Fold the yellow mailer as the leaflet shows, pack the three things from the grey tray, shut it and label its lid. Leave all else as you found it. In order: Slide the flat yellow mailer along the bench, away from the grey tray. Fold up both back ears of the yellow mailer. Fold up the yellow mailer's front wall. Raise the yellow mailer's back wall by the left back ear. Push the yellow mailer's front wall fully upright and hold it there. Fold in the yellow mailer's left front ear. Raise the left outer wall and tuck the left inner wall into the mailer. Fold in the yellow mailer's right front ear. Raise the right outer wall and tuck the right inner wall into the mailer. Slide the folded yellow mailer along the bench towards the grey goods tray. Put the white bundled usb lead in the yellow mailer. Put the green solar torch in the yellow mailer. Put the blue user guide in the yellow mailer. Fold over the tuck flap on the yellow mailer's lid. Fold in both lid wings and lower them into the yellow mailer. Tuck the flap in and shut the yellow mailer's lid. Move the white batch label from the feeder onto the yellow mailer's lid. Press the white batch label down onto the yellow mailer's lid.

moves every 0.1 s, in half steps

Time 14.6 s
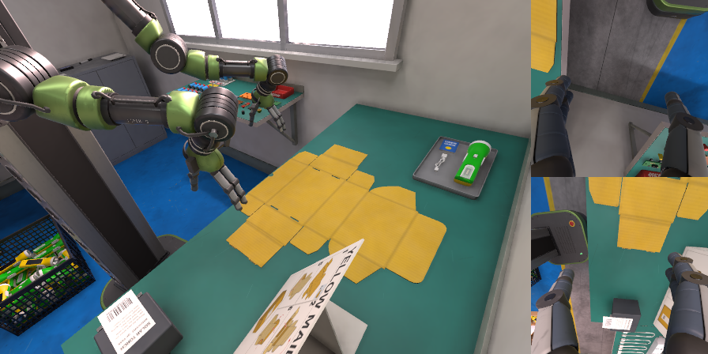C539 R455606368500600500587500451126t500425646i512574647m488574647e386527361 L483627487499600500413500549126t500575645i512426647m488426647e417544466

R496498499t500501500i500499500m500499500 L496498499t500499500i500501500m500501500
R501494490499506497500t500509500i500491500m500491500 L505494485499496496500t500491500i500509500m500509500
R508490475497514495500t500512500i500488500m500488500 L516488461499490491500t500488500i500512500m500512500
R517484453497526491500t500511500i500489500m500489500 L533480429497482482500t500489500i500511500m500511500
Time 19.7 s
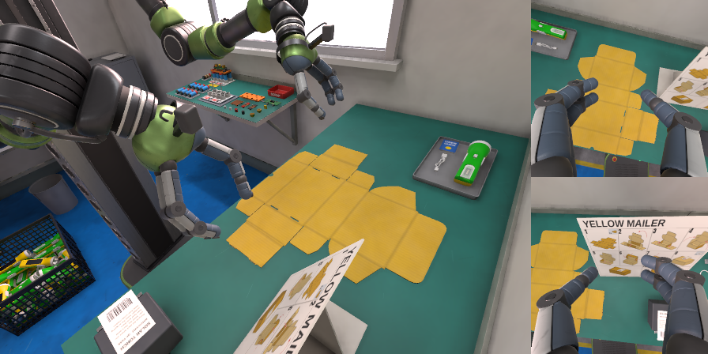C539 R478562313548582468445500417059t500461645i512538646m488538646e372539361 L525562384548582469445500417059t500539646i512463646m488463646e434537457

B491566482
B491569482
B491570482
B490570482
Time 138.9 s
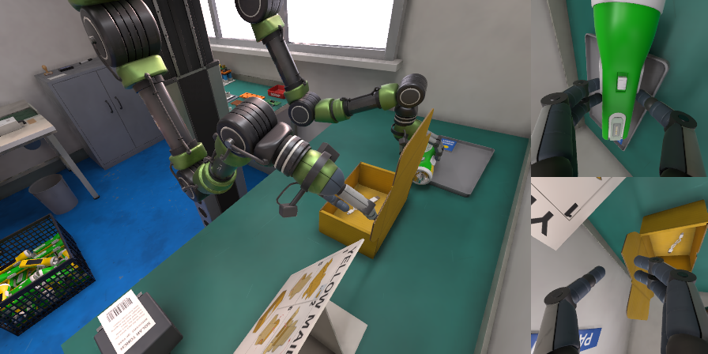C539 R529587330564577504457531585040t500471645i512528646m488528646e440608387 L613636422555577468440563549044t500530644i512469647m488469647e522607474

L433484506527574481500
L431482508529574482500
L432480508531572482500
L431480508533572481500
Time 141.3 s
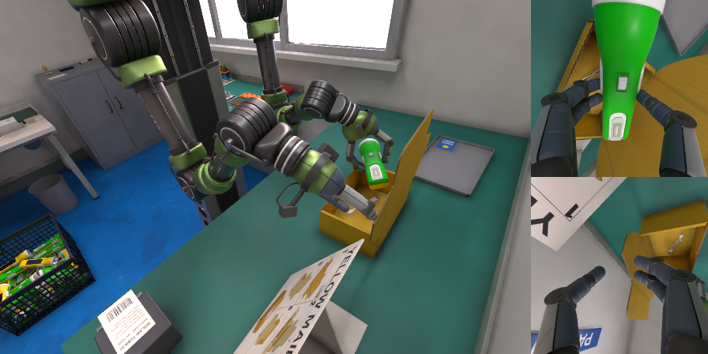C539 R528587330564577504457531585040t500471645i512528646m488528646e440608387 L559616394537591480589459481044t500530645i512469647m488470647e495613480

L465548392517570474500
L476580404511564478500
L487604421504556487500
L496604446500540494500
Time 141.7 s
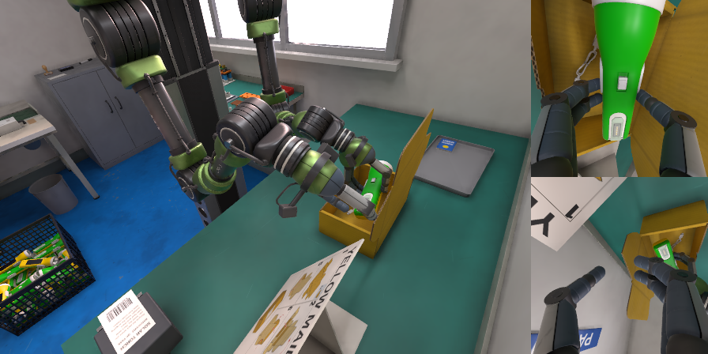C539 R528587330564577504457531585040t500471645i512528646m488528646e440608387 L556628379539588474572453450044t500530645i512469647m488470647e494613480

L503590470497524497500
L507570485496512499500
L506554494
L503534497
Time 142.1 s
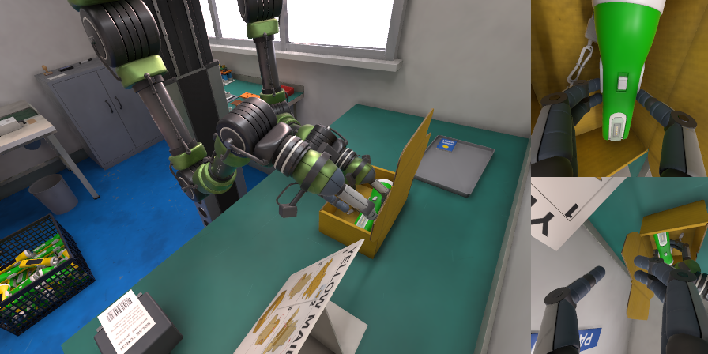C539 R528587330564577504457531585040t500471645i512528646m488528646e440608387 L557639376538587469568451445044t500530645i512469647m488470647e494613482

hold
hold
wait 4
L501498503
hold
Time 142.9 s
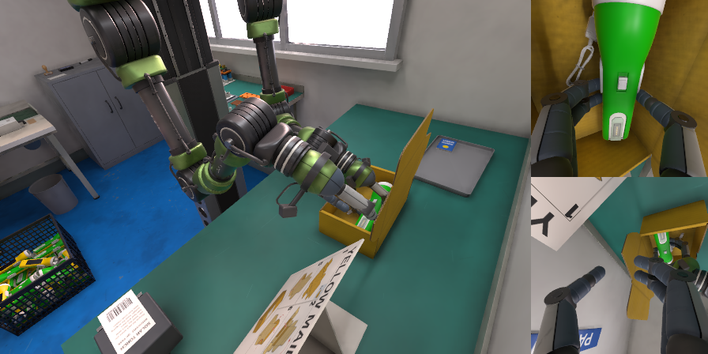C539 R528587330564577504457531585040t500471645i512528646m488528646e440608387 L557641375538587469568451445044t500530645i512469647m488470647e494613483

hold
hold
L499500502t500482495i500517495m500517495
L499504502t500494499i500506499m500506499
Lt500501500i500499500m500499500
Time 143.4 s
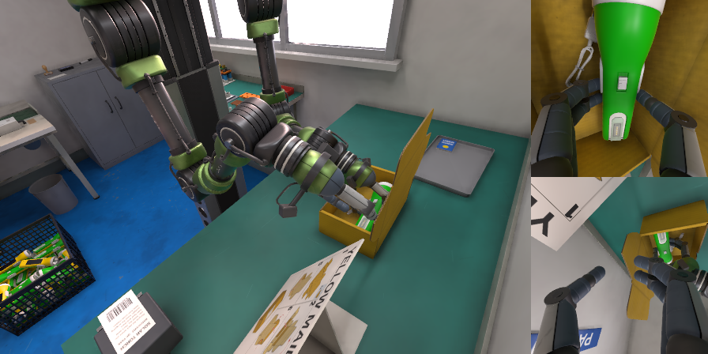C539 R528587330564577504457531585040t500471645i512528646m488528646e440608387 L557641375538587469568451445045t500531645i512469647m488469647e494613483

Lt500502500i500498500m500498500
L497494503t500503500i500497500m500497500
L494484506t500504500i500496500m500496500
L491468510t500513500i500489500m500489500
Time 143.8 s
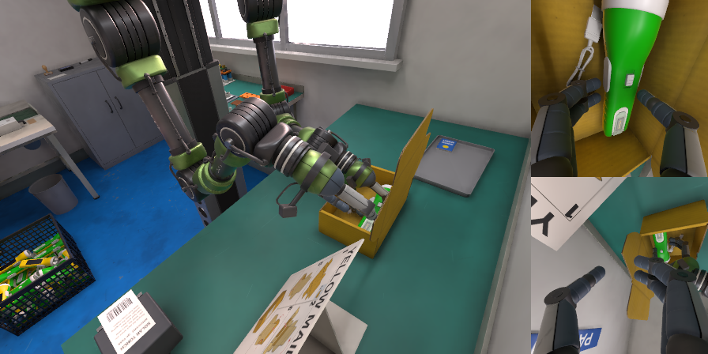C539 R528587330564577504457531585040t500471645i512528646m488528646e440608387 L557641376538587469568451445051t500534645i512466647m488466647e494613483

L489450515t500516501i500485500m500484500
L494424525497492503500m500487500
L506404540492482506500
L526384563487464508500t500503500
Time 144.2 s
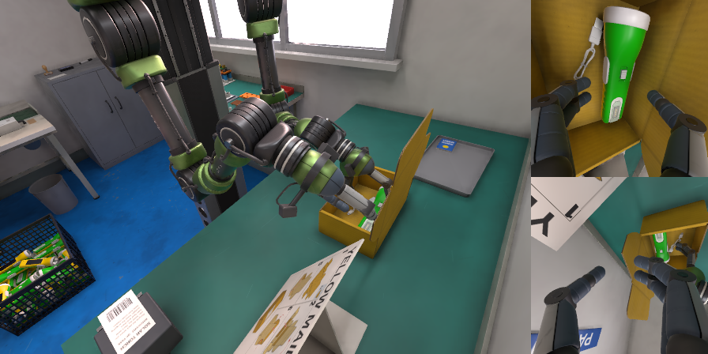C539 R528587330564577504457531585040t500471645i512528646m488528646e440608387 L556631379538587469570451448080t500549646i512452647m488452647e493613484

L548378588483450514500
L573392609482434517500
L594418622484424524500
L616454625490418526500
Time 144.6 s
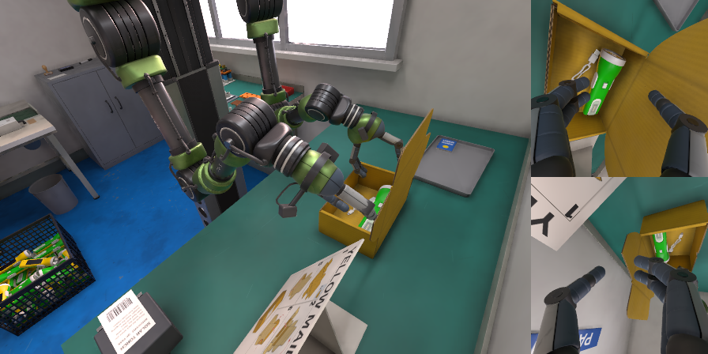C539 R528587330564577504457531585040t500471645i512528646m488528646e440608387 L566614394539588473586455476082t500550646i512451647m488451647e495613482

L634484620495418528500
L648508609501422530500
L657522602504426528500
L660528597506432527500
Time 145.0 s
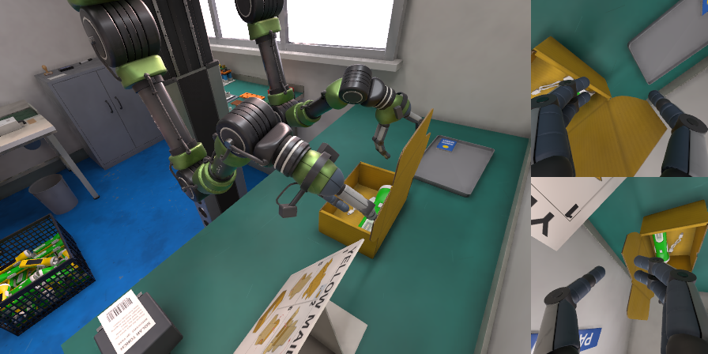C539 R528587330564577504457531585040t500471645i512528646m488528646e440608387 L587613412533593487594469516082t500550646i512451647m488451647e505611474

L664530593506438527500
L665530594506444527500
L665530594504448526500
L664530598504450526500
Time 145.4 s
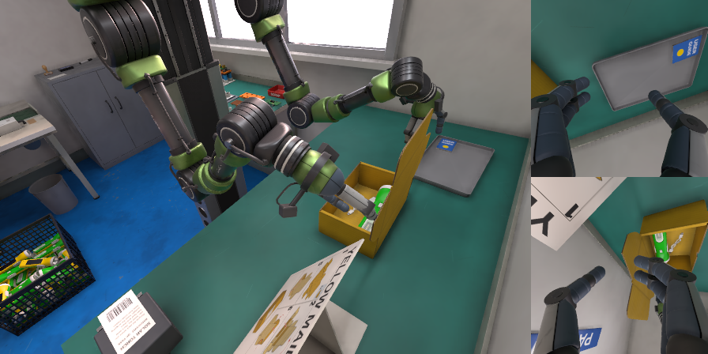C539 R528587330564577504457531585040t500471645i512528646m488528646e440608387 L613618426521598498588482545082t500550646i512451647m488451647e523604467

L662528599502452526500
L661526603501456523500
L654524605497460522500
L635520599497466518500
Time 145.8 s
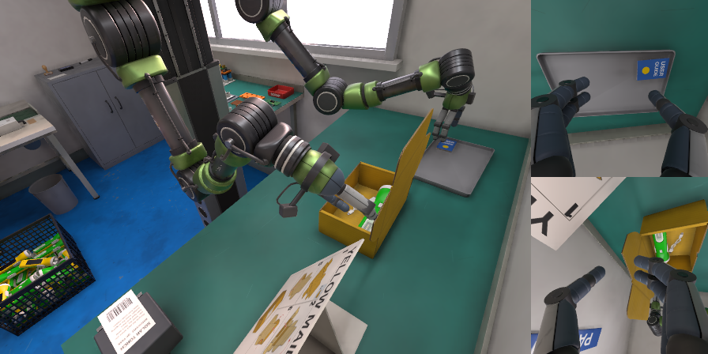C539 R529587330564577504457531585040t500471645i512528646m488528646e440608387 L638623442506600502576494565082t500550646i512451647m488451647e545591466

L610514585494474513500
L568508557496484507500
L535502530
L511500512
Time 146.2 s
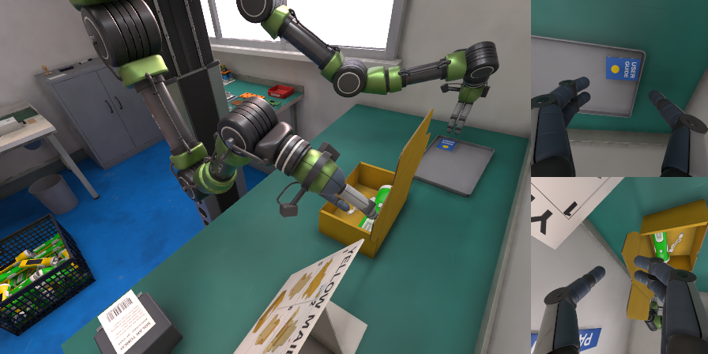C539 R529587330564577504457531585040t500471645i512528646m488528646e440608387 L652626453499600500568501574082t500550646i512451647m488451647e558580468

L501498503501498498500
hold
hold
hold
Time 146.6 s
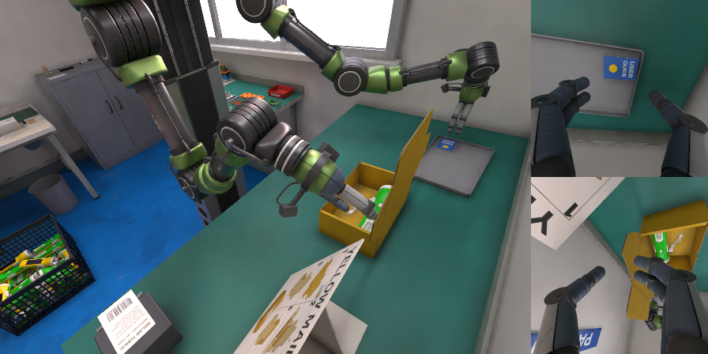C539 R529587330564577504457531585040t500471645i512528646m488528646e440608387 L652625453500600500567500574082t500550646i512451647m488451647e559580468

L500502500489478496500t500509500i500491500m500491500
L503504499478454491500t500511500i500489500m500489500
L506510500464424487500
L509514499457402482500
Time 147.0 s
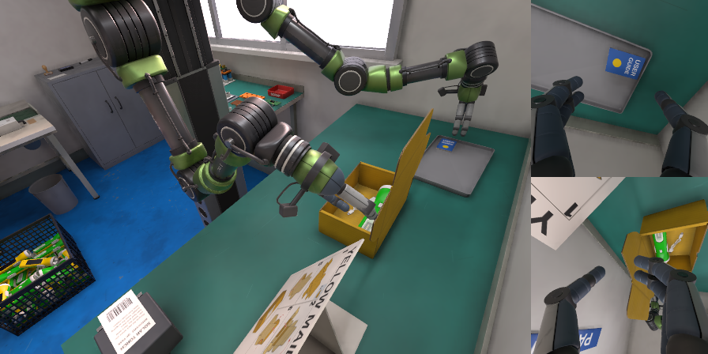C539 R529587330564577504457531585040t500471645i512528646m488528646e440608387 L653627453506599489546507589102t500560646i512441647m488441647e559580470

L511516499455386482500
L509518497455378484500
L509516497457374484500
L509516499461372486500
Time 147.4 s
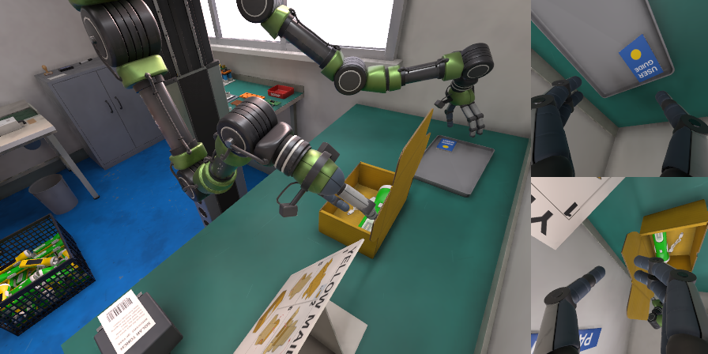C539 R529587330564577504457531585040t500471645i512528646m488528646e440608387 L656630452528593476485529595104t500561646i512440647m488440647e559580472

L507516498464372487500
L505514497466372487500
L503514497466370487500
L503510497467370485500
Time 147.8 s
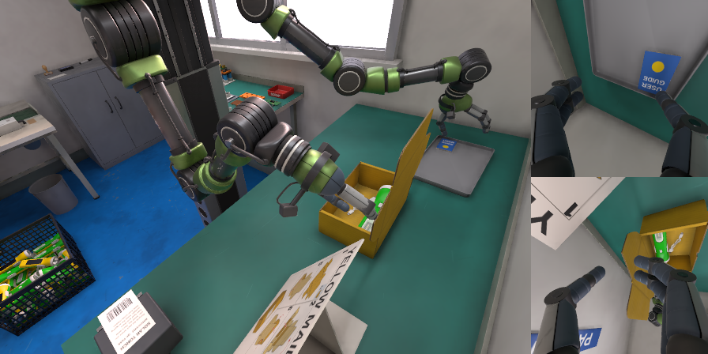C539 R529587330564577504457531585040t500471645i512528646m488528646e440608387 L657632451547587485437545563104t500561646i512440647m488440647e559581473

L501508496467370485500
L499504496466370487500
L497502495464372489500
L495500496463372491500
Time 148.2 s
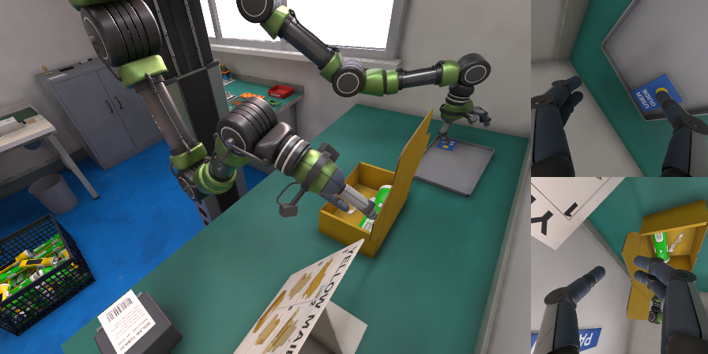C539 R529587330564577504457531585040t500471645i512528646m488528646e440608387 L658633451557582510419557491104t500561646i512440647m488440647e558582472

L492498498461372492500
L492496500460372494500
L491494501458372495500
L491492503457372497500
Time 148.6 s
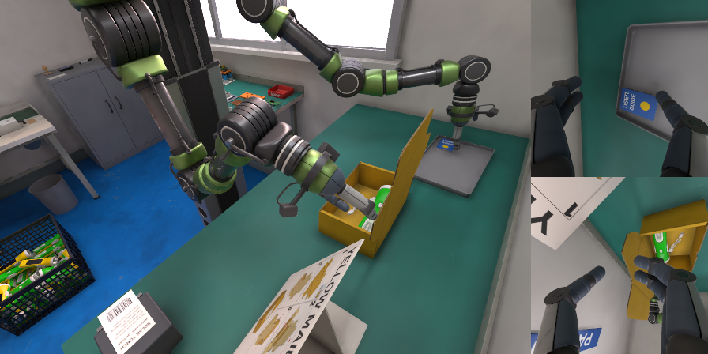C539 R529587330564577504457531585040t500471645i512528646m488528646e440608387 L658633451546584529450552431104t500561646i512440647m488440647e558582472

L491490503454374498500
L493490502451374501500
L494492500449376503500
L496492499446378506500
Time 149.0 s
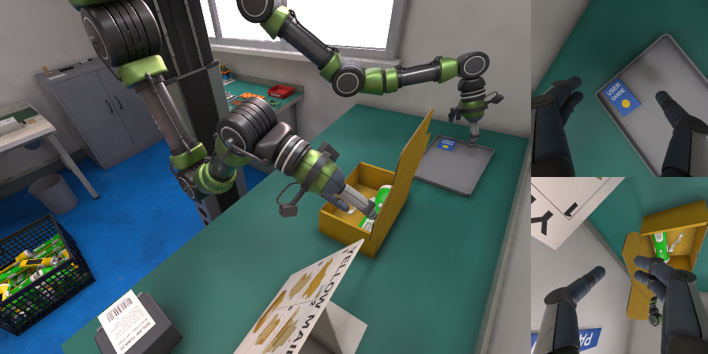C539 R529587330564577504457531585040t500471645i512528646m488528646e440608387 L656632452524592531509529405104t500561646i512440647m488440647e558582474

L496492499445380510500
L497494501441382513500
L497494501445396514500
L499496502454414513500
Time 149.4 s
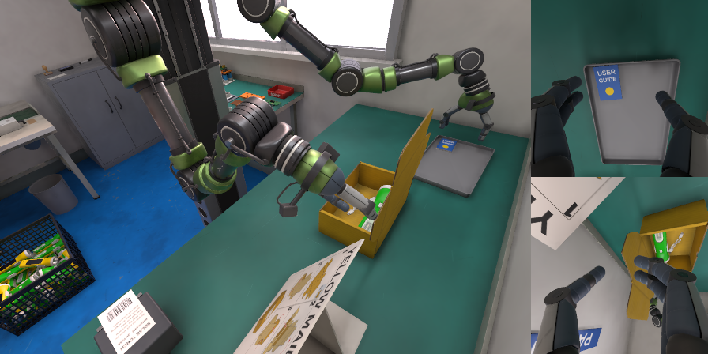C539 R529587330564577504457531585040t500471645i512528646m488528646e440608387 L656632451504599510564505423104t500561646i512440647m488440647e558583477

L498496499470444509500
hold
hold
hold
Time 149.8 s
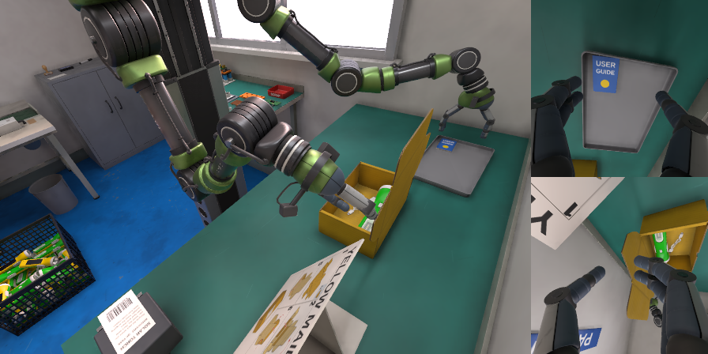C539 R529587330564577504457531585040t500471645i512528646m488528646e440608387 L656632451500600500577500436104t500561646i512440647m488440647e558584479

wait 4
L496496499
hold
hold
hold
L498532499500504500500
L498564499500506500500
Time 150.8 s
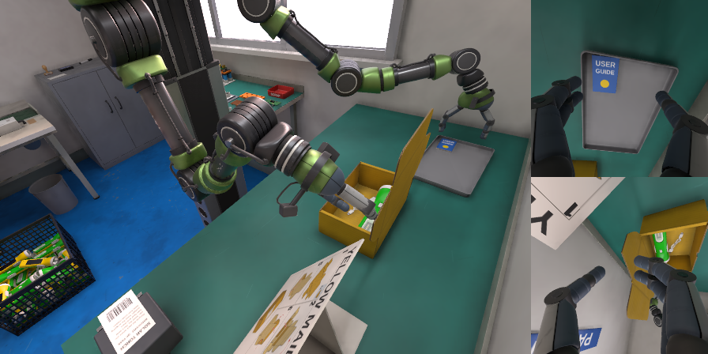C539 R529587330564577504457531585040t500471645i512528646m488528646e440608387 L656634451500600500576500435104t500561646i512440647m488440647e558584479

L498580499
L498572499
L498546499499502497500
hold
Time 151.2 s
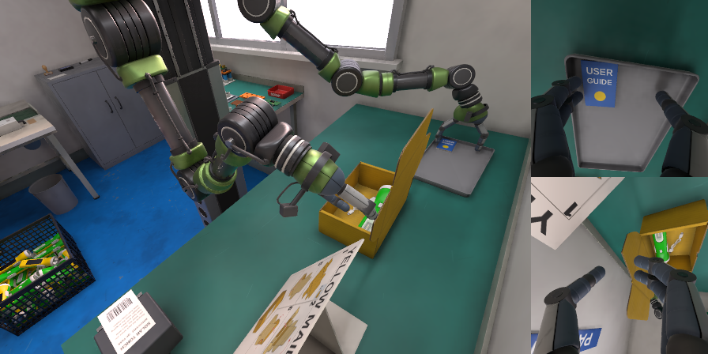C539 R529587330564577504457531585040t500471645i512528646m488528646e440608387 L656645450500600500575500434104t500561646i512440647m488440647e558584479

hold
L497500501500500500500
L497498501
hold
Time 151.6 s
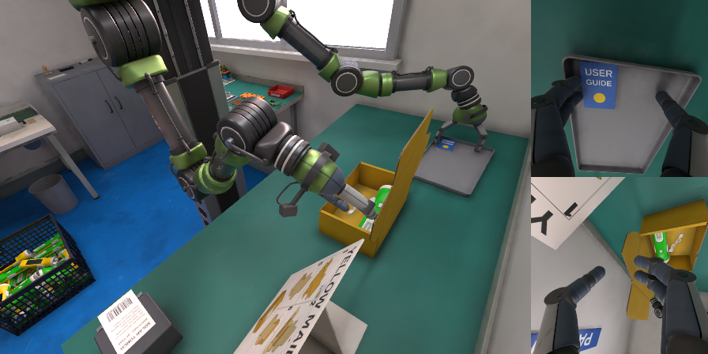C539 R529587330564577504457531585040t500471645i512528646m488528646e440608387 L656645451500600500575500434104t500561646i512440647m488440647e558584479

hold
Lt500496500i500504500m500504500
hold
Lt500496500i500504500m500504500
Lt500496500i500504500m500504500
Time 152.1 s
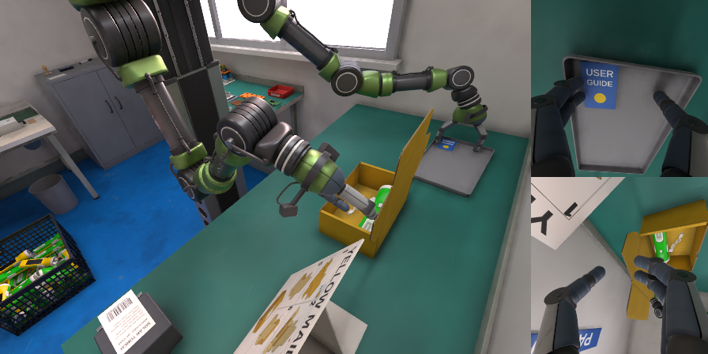C539 R529587330564577504457531585040t500471645i512528646m488528646e440608387 L656645451500600500575500434096t500557646i512444647m488444647e558584479

Lt500496500i500504500m500504500
Lt500496500i500504500m500504500
Lt500496500i500504500m500505500
Lt500495500i500504500m500505500
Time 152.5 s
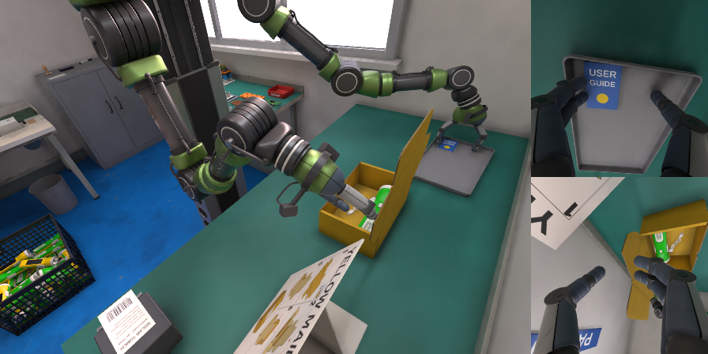C539 R529587330564577504457531585040t500471645i512528646m488528646e440608387 L656645451500600500575500434087t500553646i512448647m488449647e558584479

Li500505500m500505500
Lt500495500i500505500m500505500
Lt500495500i500505500m500505500
Lt500495500i500505500m500505500
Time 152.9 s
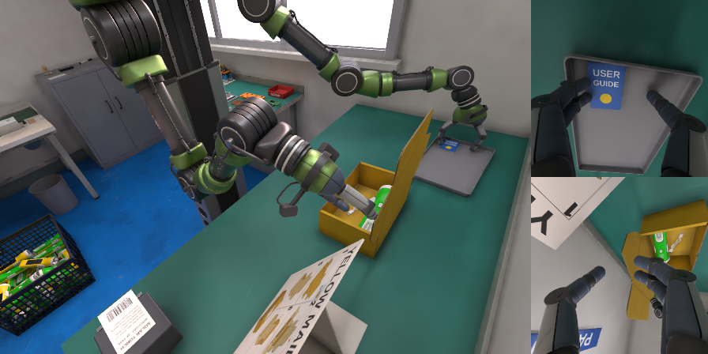C539 R529587330564577504457531585040t500471645i512528646m488528646e440608387 L656645451500600500575500434076t500547646i512454647m488454647e558584479

Lt500495500i500505500m500505500
Lt500495500i500505500m500505500
Lt500495500i500505500m500505500
Lt500495500i500505500m500505500
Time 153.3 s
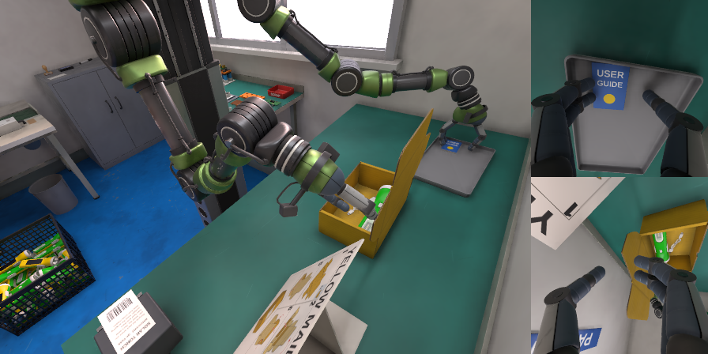C539 R529587330564577504457531585040t500471645i512528646m488528646e440608387 L656645451500600500575500434066t500542646i512458647m488459647e558584479

Lt500495500i500505500m500505500
Lt500495500i500505500m500505500
Lt500495500i500505500m500505500
Lt500495500i500505500m500505500
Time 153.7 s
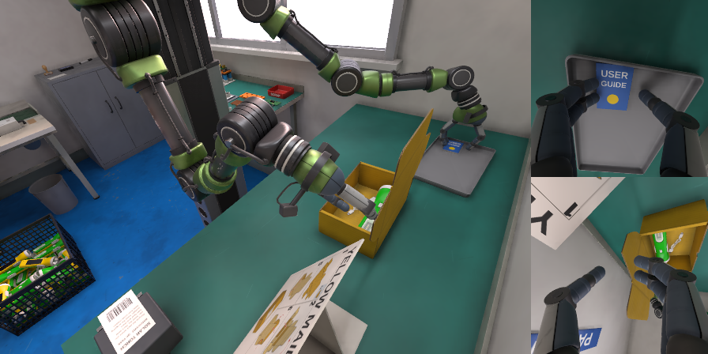C539 R529587330564577504457531585040t500471645i512528646m488528646e440608387 L656645451500600500575500434054t500536646i512465647m488465647e558584479

Lt500495500i500505500m500505500
Lt500495500i500505500m500505500
Lt500495500i500505500m500505500
Lt500495500i500505500m500505500
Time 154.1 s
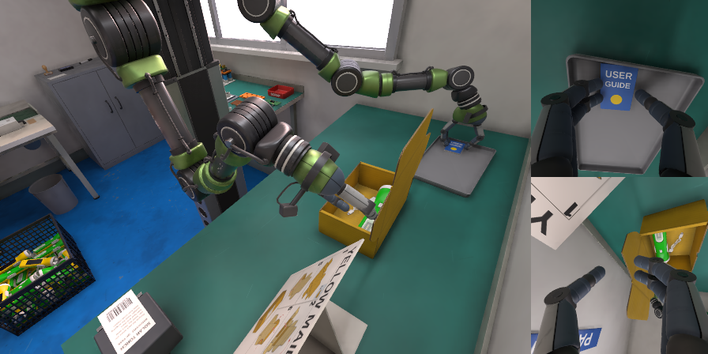C539 R529587330564577504457531585040t500471645i512528646m488528646e440608387 L656645451500600500575500434043t500530646i512470647m488470647e558584479

Lt500494500i500505500m500505500
Lt500494500i500505500m500505500
Lt500494500i500505500m500505500
Lt500494500i500505500m500505500
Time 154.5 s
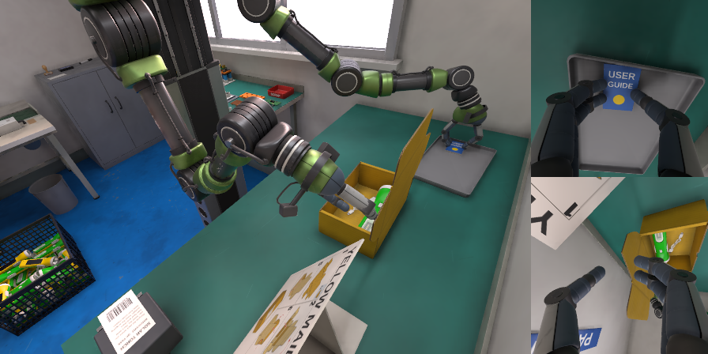C539 R529587330564577504457531585040t500471645i512528646m488528646e440608387 L656645451500600500575500434032t500524646i512475647m488475647e558584479

Lt500499500i500505500m500501500
Lt500496499i500502499m500503499
Lt500493497i500505498m500505498
Lt500489496i500508497m500508497
Lt500489496
Lm500509498
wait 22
L498484499
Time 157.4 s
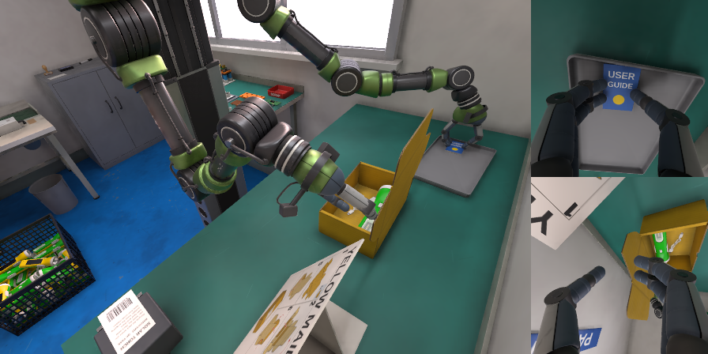C539 R529587330564577504457531585040t500471645i512528646m488528646e440608387 L656645451500600500575500434032t500524646i512475647m488475647e558584479

L492472498500502500500
L466458487499510504500
L433452475499518510500
L398452464499528516500
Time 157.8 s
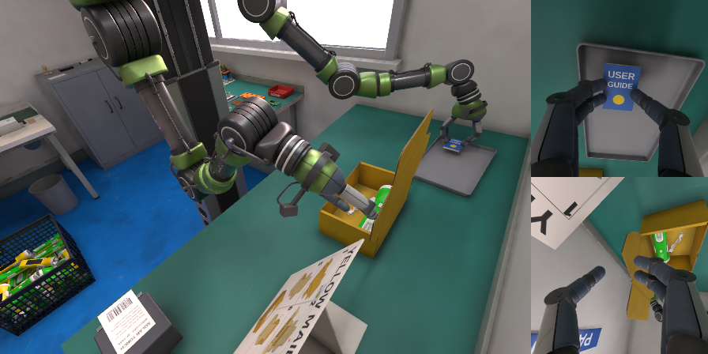C539 R529587330564577504457531585040t500471645i512528646m488528646e440608387 L650640448497600499571502429032t500524645i512475647m488475647e556586479

L373454456498536518500
L362456452498542518500
L355456448500546515500
L355456446498546512500
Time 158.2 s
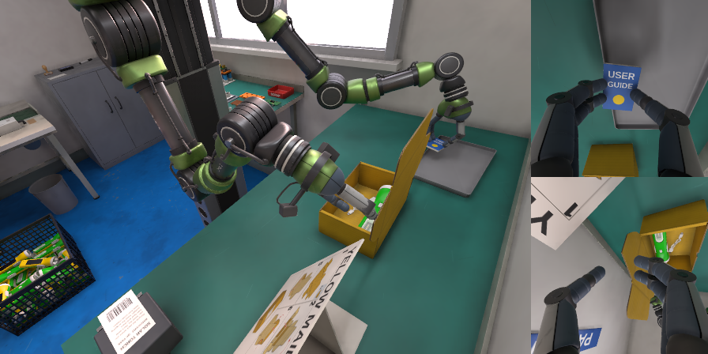C539 R529587330564577504457531585040t500471645i512528646m488528646e440608387 L629633441489599501553507416032t500524645i512475647m488475647e546594478

L354456444500548508500
L355458440497550503500
L357458436496552499500
L358462430494554494500
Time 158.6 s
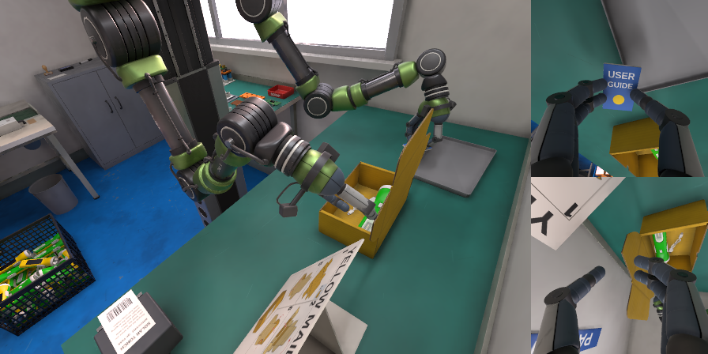C539 R529587330564577504457531585040t500471645i512528646m488528646e440608387 L610627432488599502532506406032t500524645i512475647m488475647e535601476

L360462427492556491500
L361466421489556488500
L363470417487556488500
L366478412486556485500
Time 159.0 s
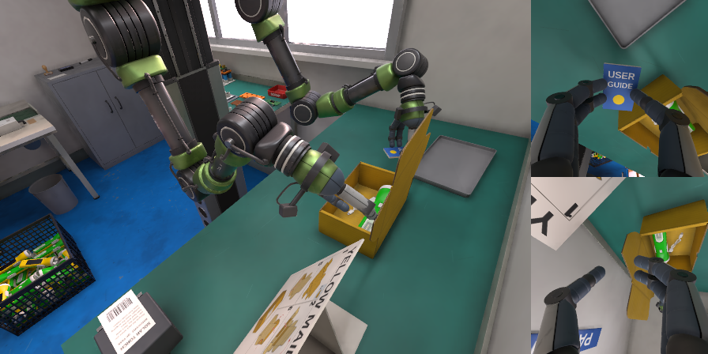C539 R528587330564577504457531585040t500471645i512528646m488528646e440608387 L586621418496600500499500400032t500524645i512475647m488475647e524606474

L370484407486556483500
L374494400486556483500
L380504395488554484500
L387518393490552486500
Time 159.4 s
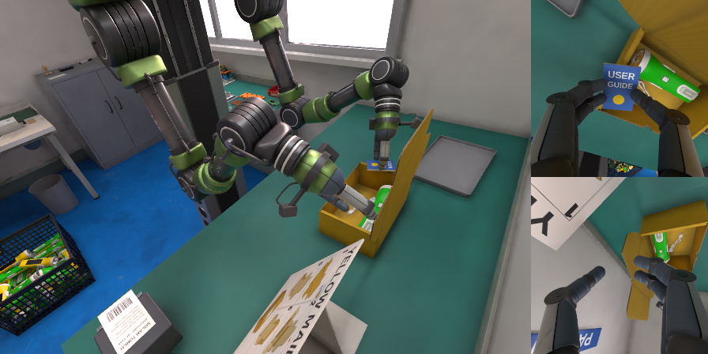C539 R528587330564577504457531585040t500471645i512528646m488528646e440608387 L567621402505600493469495405032t500524645i512475647m488475647e514609472

L392530391493548487500
L396544392499546491500
L399556395503542497500
L402570406511536506500
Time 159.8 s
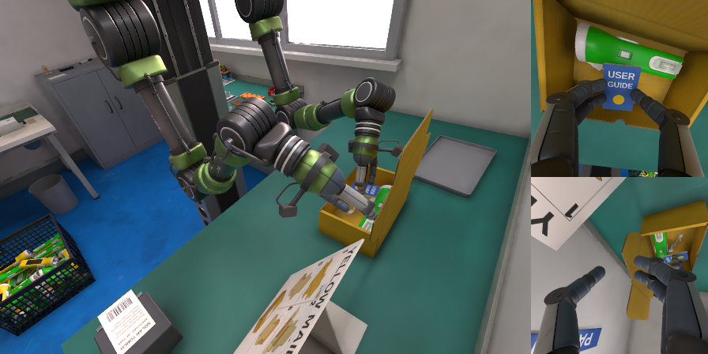C539 R528587330564577504457531585040t500471645i512528646m488528646e440608387 L551628384507599492446497416032t500524645i512475647m488475647e509609468

L406580418515530511500
L428578444515520511500
L452568466512512510500
L477554486
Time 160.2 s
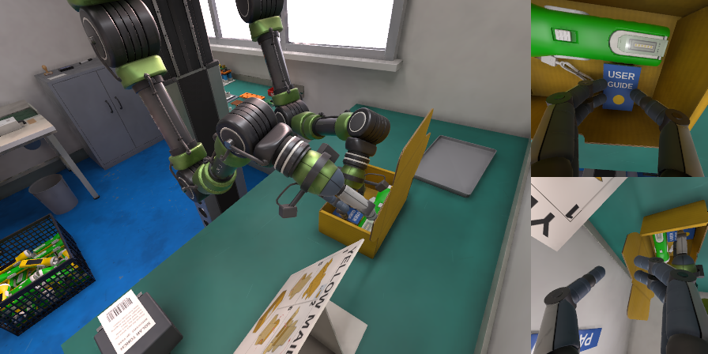C539 R528587330564577504457531585040t500471645i512528646m488528646e440608387 L540640375501600500437500422032t500524645i512475647m488475647e508607462

L490544497
L497530501
hold
hold
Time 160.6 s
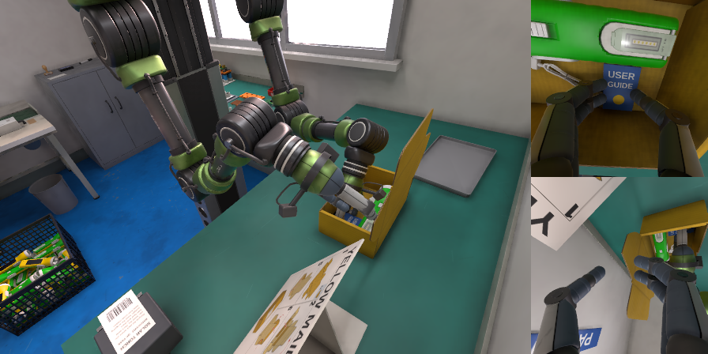C539 R528587330564577504457531585040t500471645i512528646m488528646e440608387 L539645375500600500437500423032t500524645i512475647m488475647e508607462

hold
R503486518495496503500t500503500i500496500m500496500
R508470534489494509500t500504500m500495500 Lt500495498i500504499m500504499
R516452557481490515500t500504500i500496500 Lt500505500i500496500m500497500
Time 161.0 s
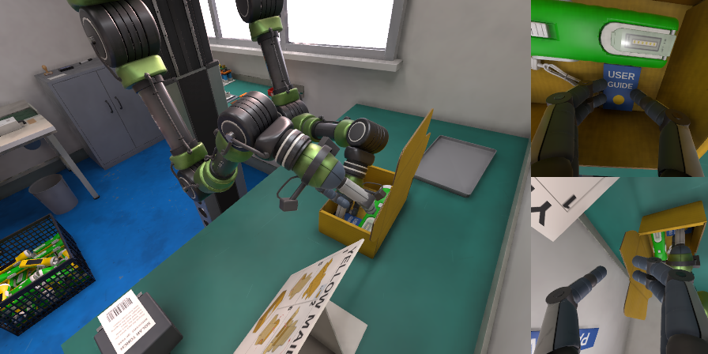C539 R529585333562578503455533583034t500474645i512525646m488525646e441608387 L539645375500600500437500423032t500524645i512475647m488475647e508607462

R520438576474488521500m500498500 Lt500512500i500491500m500491500
R526432584472488523500t500508498i500494499m500494499 Lt500513500i500489500m500490500
R531432587470488522500t500502500i500499500m500498500 L499496502t500509500i500492500m500490500
R543436583473490519500t500506499i500495499m500495499 L499482502t500505500m500496500
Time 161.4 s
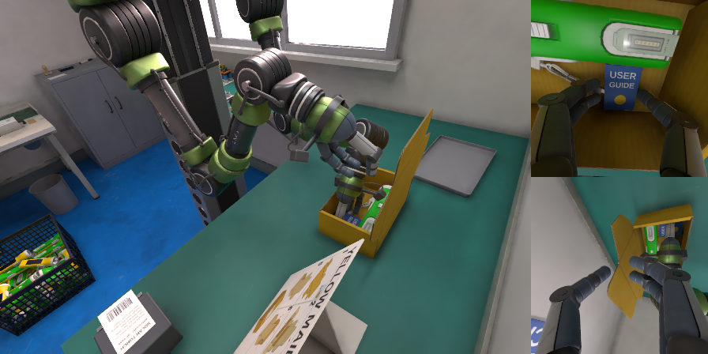C539 R533575345553585494446539574025t500479644i512522646m488521646e450605388 L540645375500600500437500423053t500535645i512465647m488465647e508607462

R558444577478488516500t500497502i500501501m500502501 L497468501i500499500
R573452569483488514500t500497501 L497452501t500502500
R583462562487488515500 L499444502499504497500t500502500
R593470557488490517500 L508442509488524484500
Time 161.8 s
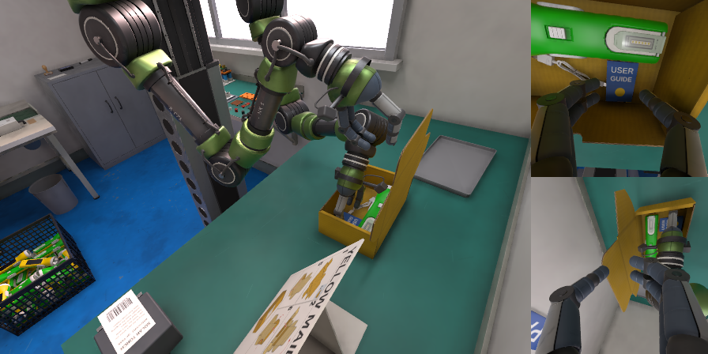C539 R544568355546588488438541567029t500476646i512522647m488522647e463600391 L540638375501600499436500423055t500537645i512465647m488465647e508607461

R596476553487494521500i500501500m500501500 L518446516477548468500t500499500
R599480552485496527500 L530450526465572451500t500499500
R599482552485496529500 L536454532460586439500
R588486547486496525500 L541454536459592430500
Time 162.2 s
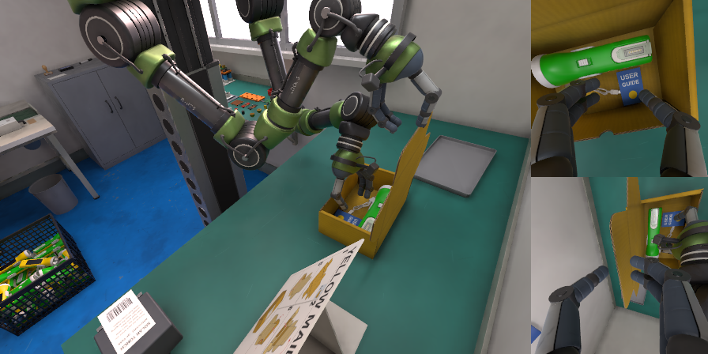C539 R560565363533593483430536562030t500476646i512523647m488523647e477590395 L545630378522595477413508451055t500537645i512465647m488465647e506609466

R572490539488496519500 L545454537461592425500
R545494525492498512500 L547450538464594422500
L549448538469594419500
L550448541471592418500
